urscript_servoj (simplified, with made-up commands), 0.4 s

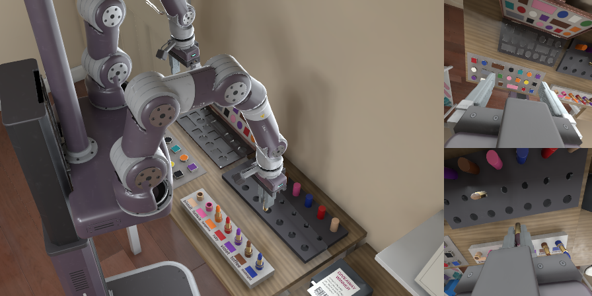R joints -8 17 63 79 -1 21 -8, 396 -143 102, 0 0 -100, 28 -96 0, 13. L joints 20 5 18 134 0 23 0, 294 275 254, 0 0 -100, 35 -94 0, 94. Torso joints 799. Base. Camera -28 -1000 1260, 23 67 -71, 94 -33 -1
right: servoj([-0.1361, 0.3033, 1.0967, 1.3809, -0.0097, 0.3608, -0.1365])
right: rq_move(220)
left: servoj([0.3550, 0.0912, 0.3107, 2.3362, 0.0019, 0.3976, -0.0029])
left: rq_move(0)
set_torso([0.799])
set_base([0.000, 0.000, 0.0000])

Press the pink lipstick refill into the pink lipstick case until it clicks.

right: servoj([-0.3688, 0.0800, 1.2447, 1.5963, -0.0023, 0.2309, 0.0981])
right: rq_move(255)
left: servoj([0.3550, 0.0915, 0.3105, 2.3356, 0.0036, 0.3975, -0.0044])
